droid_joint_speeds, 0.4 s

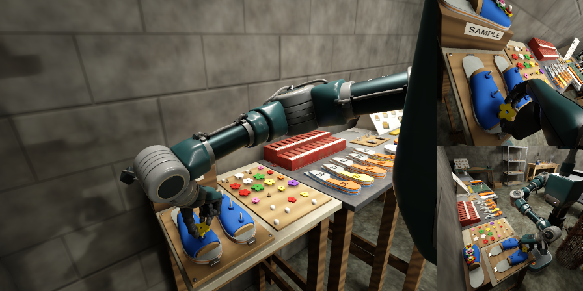R joints 78 -16 -100 82 59 -114 146, 425 191 91, 1 0 -100, 65 -76 0, 29, tips 15 25 124, 24 69 125, 6 68 125, -10 43 56, -22 41 51. Torso joints 723. Base. Camera 39 289 419, 87 -38 -32, -42 -90 -10

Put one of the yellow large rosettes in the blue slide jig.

[-0.09, 0.00, 0.00, -0.04, -0.10, 0.00, -0.03, 0.85, 0.000, 0.000, 0.000, 0.000, 0.000, 0.000, 0.000, 0.000, 0.000, 0.000, 0.000, 0.000, 0.000, 0.000, 0.000, 0.001, 0.000, 0.000, 0.000]
